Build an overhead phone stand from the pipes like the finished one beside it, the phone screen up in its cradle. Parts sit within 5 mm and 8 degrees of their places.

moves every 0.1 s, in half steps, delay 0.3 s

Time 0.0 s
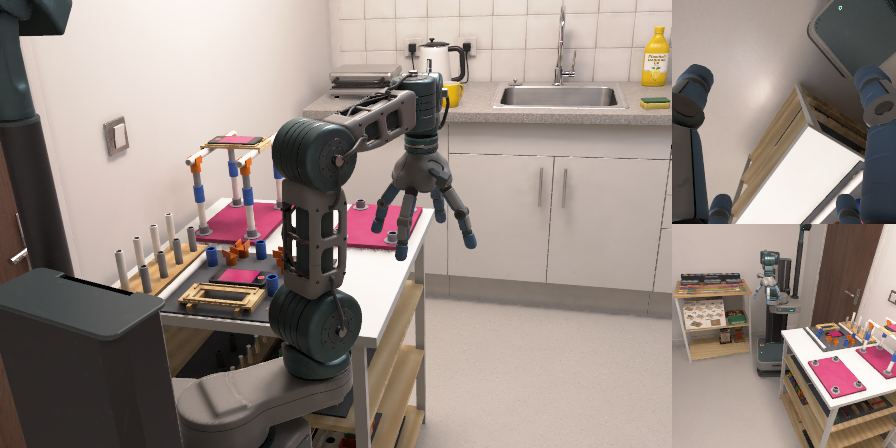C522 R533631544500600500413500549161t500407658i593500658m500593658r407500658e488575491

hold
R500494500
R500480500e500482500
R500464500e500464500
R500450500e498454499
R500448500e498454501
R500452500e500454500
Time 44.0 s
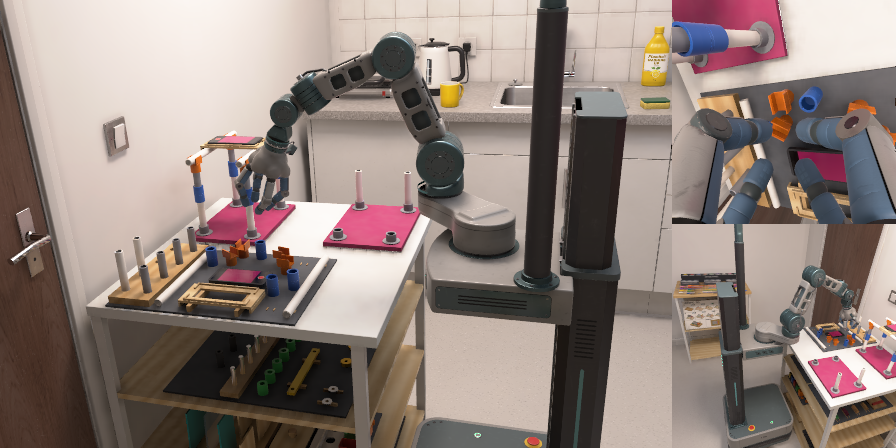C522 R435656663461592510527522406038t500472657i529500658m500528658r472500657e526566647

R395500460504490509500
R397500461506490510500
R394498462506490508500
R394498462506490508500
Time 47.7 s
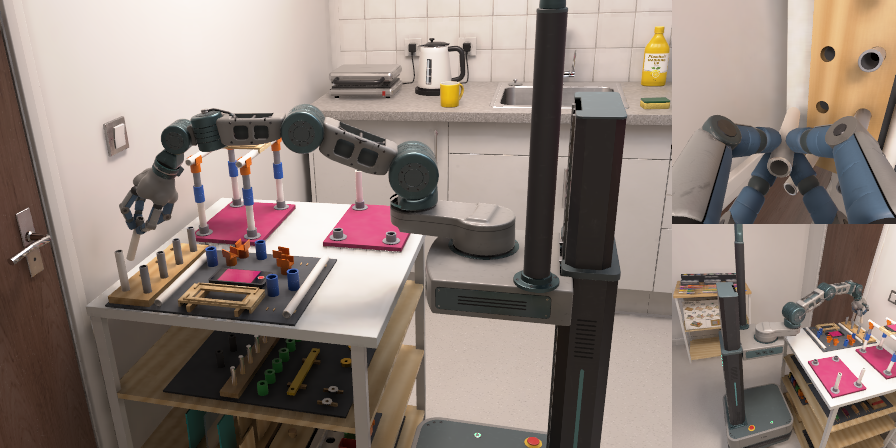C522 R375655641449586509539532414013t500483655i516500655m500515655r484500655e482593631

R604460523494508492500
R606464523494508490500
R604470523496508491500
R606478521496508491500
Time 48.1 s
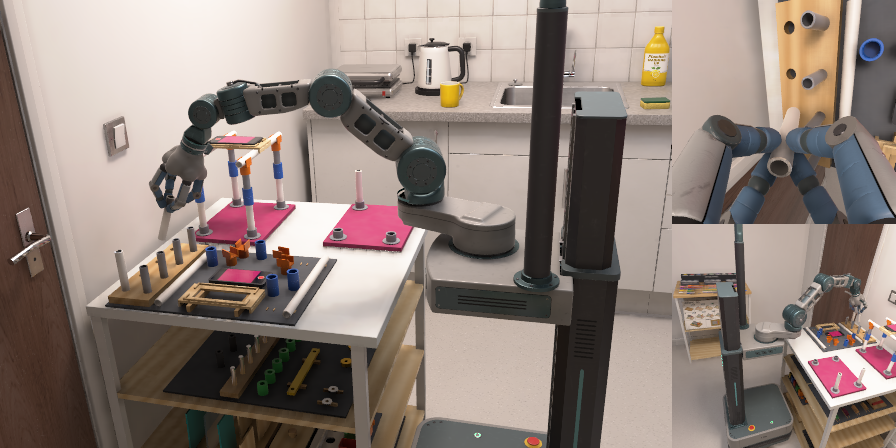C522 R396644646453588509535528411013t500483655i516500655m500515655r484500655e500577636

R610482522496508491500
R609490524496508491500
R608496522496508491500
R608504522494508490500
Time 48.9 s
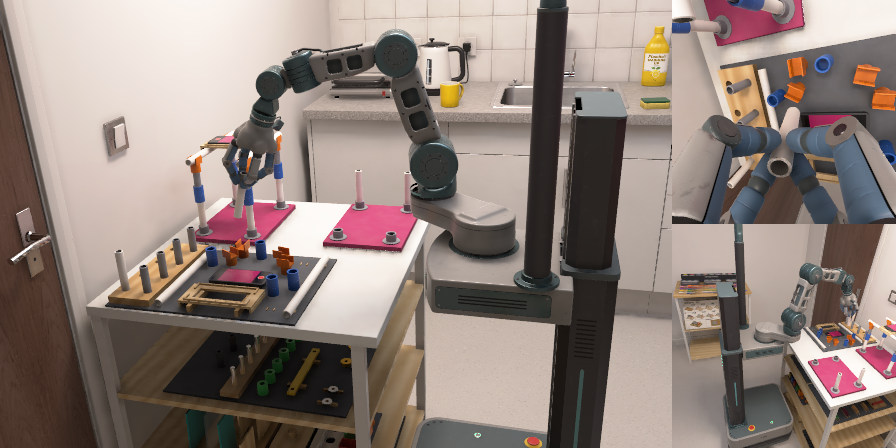C522 R441638657464593509527520406013t500483655i516500655m500515655r484500655e537562643

R606524523496508491500t500517491
R606526523496508491500
R606524521498508491500
R606524521498508491500e578504504
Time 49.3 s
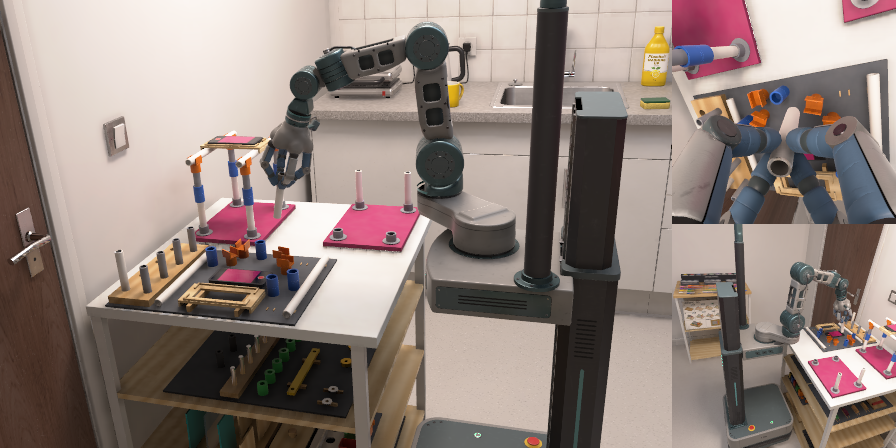C522 R464642662470595509522517404013t500483655i516500655m500515655r484500655e554560645

R606524523498508491500e576504503
R606524523496510491500
R604524521496510493500
R604524521498508493500
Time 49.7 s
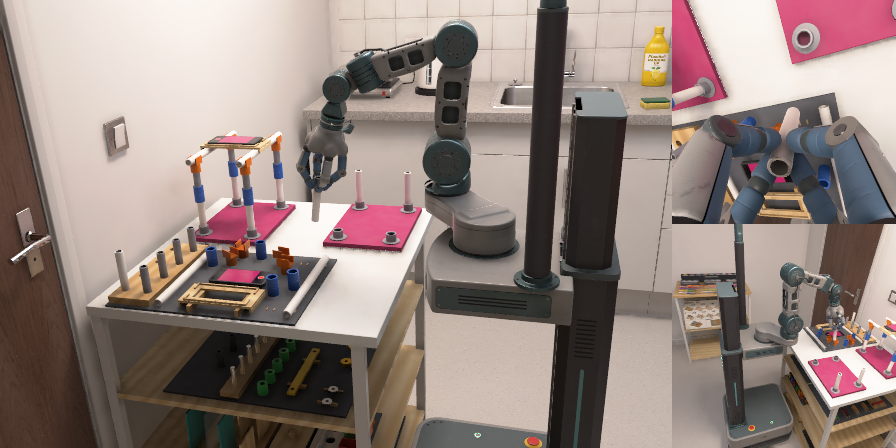C522 R486647667476596510517514403013t500483655i516500655m500515655r484500655e571561645

R604524523498508491500e569504495
R598522521498508491500e562498502
R590520519498506491500e554496498
R569516514500504494500e539496494
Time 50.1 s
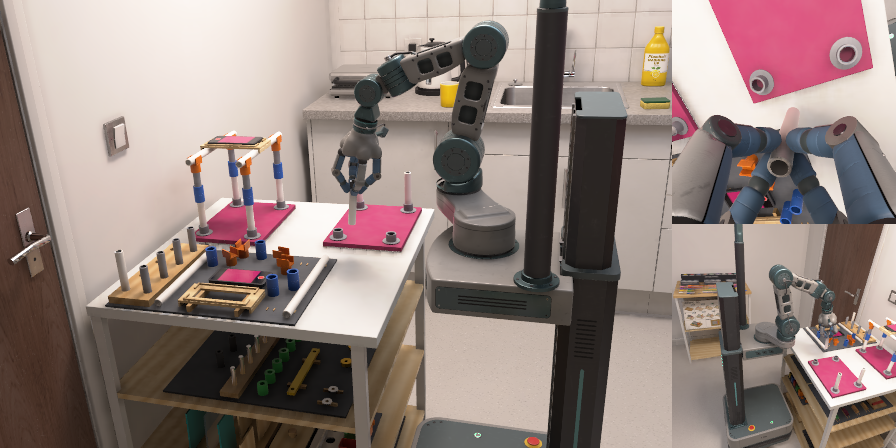C522 R509653672481598510511512401013t500483655i516500655m500515655r484500655e586562644

R545510510499504496500e524496494
R521506506e511496499
hold
R500500500
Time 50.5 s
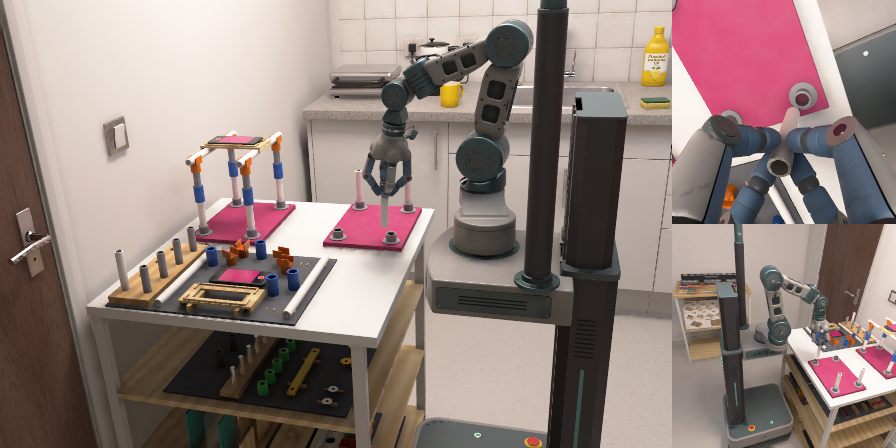C522 R526657676486599510508511401013t500483655i516500655m500515655r484500655e595561643

Rm501472481r529501480
R498500499
R496508499501500498500
R494518500499500496500
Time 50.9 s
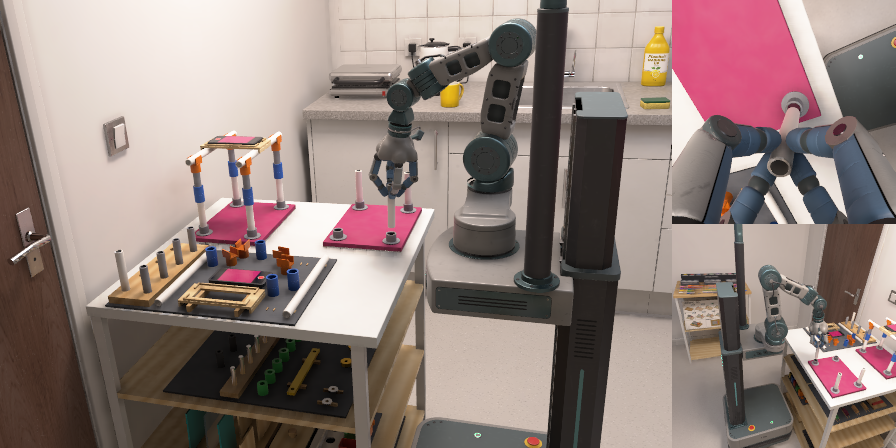C522 R528657676487599509507510401013t500483655i516500655m500515655r484500655e596561643

R494522500499500496500
R498522499
R500524500
R500528500
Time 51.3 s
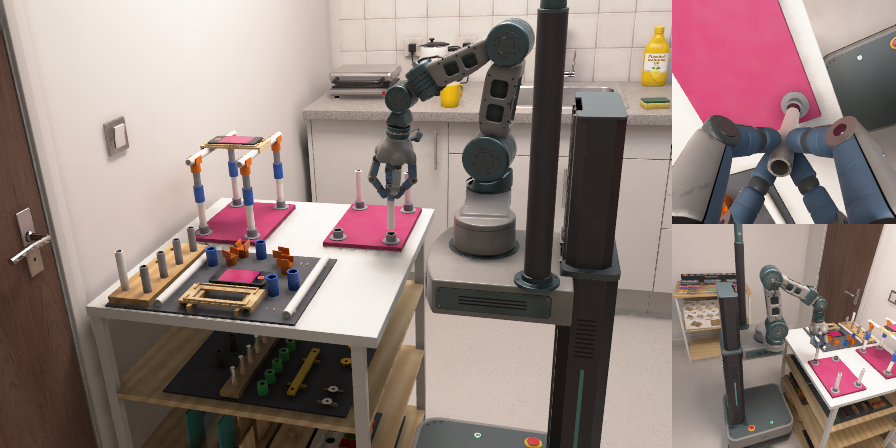C522 R527660676488599509507510401013t500483655i516500655m500515655r484500655e592561645

R500528500
R500524500
R500514500
hold
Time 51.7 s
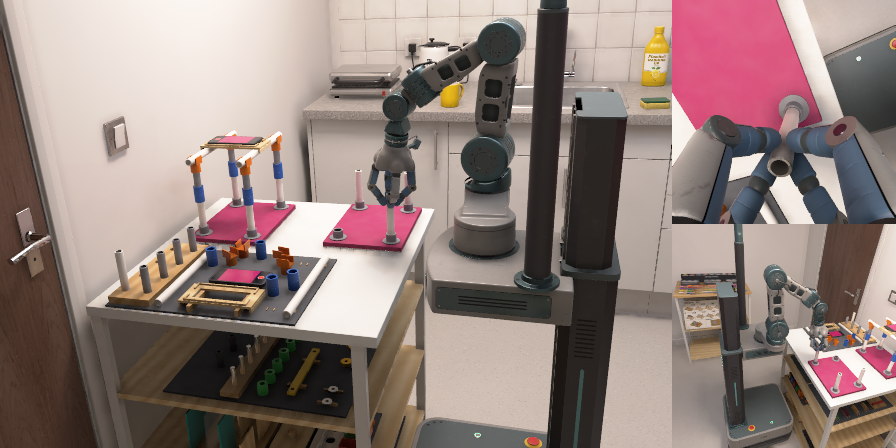C522 R527665676489599509507510401013t500483655i516500655m500515655r484500655e588560646

hold
hold
Rt500508496i484500491m501485491r516500491
R500498500t500500499i500500501m500501500r499500500
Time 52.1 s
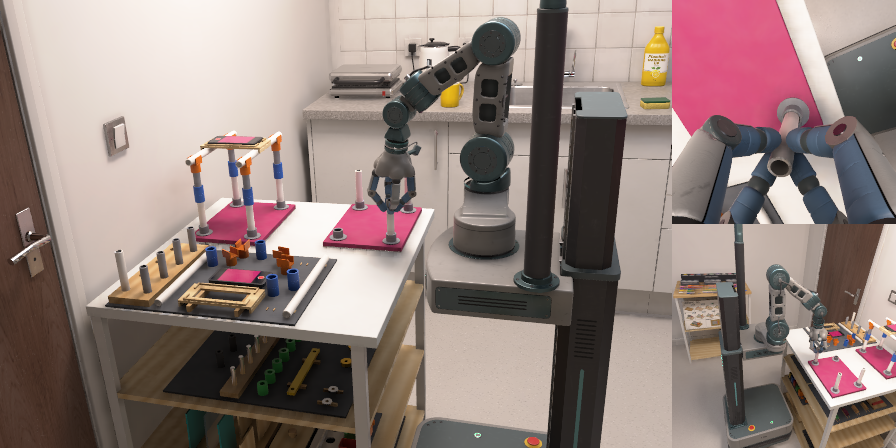C522 R527668676489599509507510401013t500483655i516500655m500515655r484500655e587560646

Rt500498500i502500500m500502500r498500500
R500496500t500496500i504500500m500504500r496500500
R500496500t500489501i511500500m500511500r489500500
R500492500t500488502i513500501m500513501r487500501
R500478500t500492502i510500501
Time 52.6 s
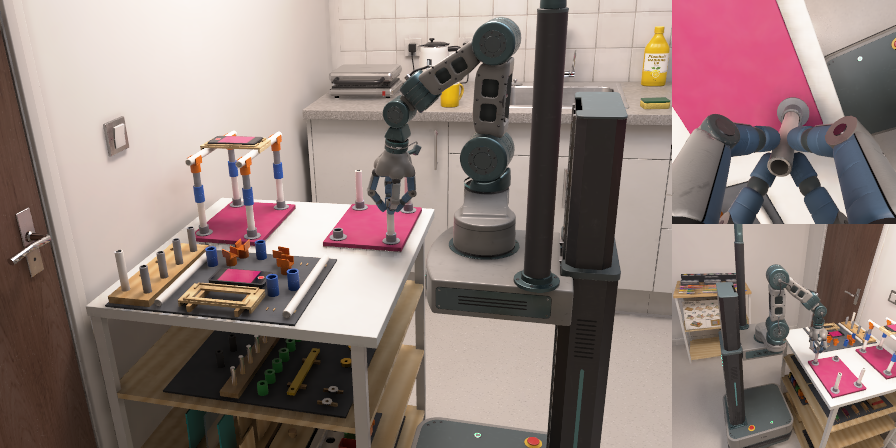C522 R527667676489599509507510401018t500481655i518500656m500518656r482500656e588560646

R498460499t500500501i502500501m500503501r498500501
R485444494499498502500t500502500
R466438487501496504500
R433458478500494506500
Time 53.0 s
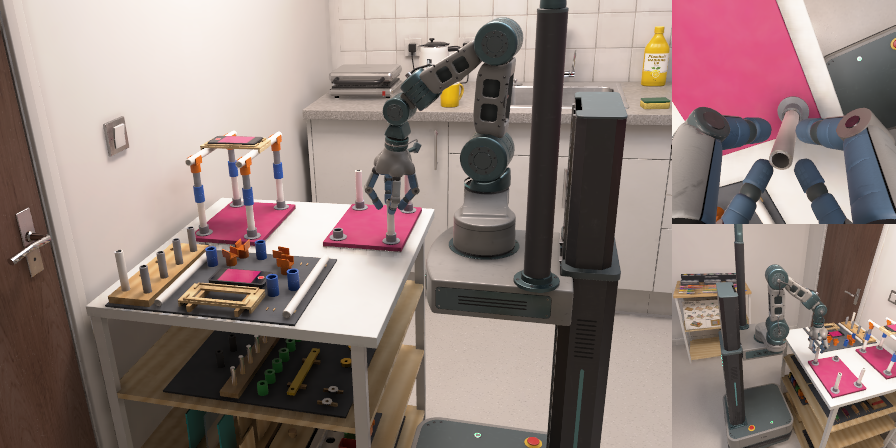C522 R527664676489599509507510401041t500470657i530500657m500530657r470500657e591561645

R405484469500492508500
R391498465500492508500
R390500463499492510500
R392500463501492511500
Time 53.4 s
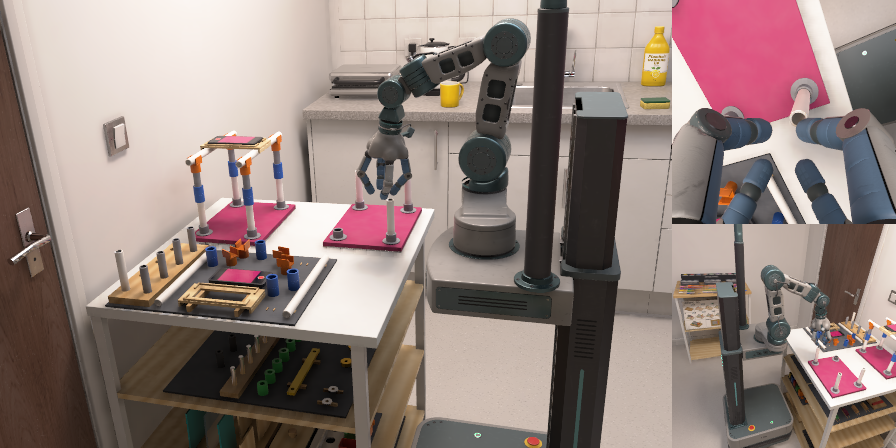C522 R517654673485598509510511401038t500472657i528500658m500529657r472500657e587561646

R392502463501492511500
R392502463501494511500e423508509
R392502463501494511500
R396502463501492513500
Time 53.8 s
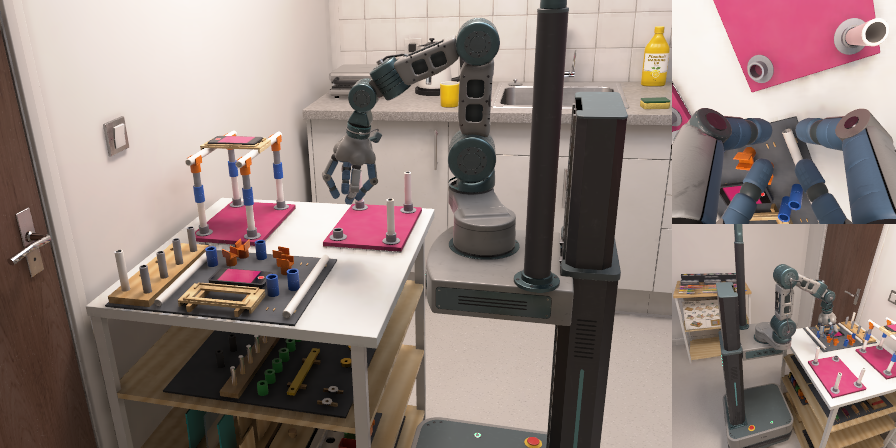C522 R493654665478597508515512402038t500472657i528500658m500529657r472500657e570560649

R390502463501492513500
R392502463501492511500
R394500464501492511500
R392500463501492511500
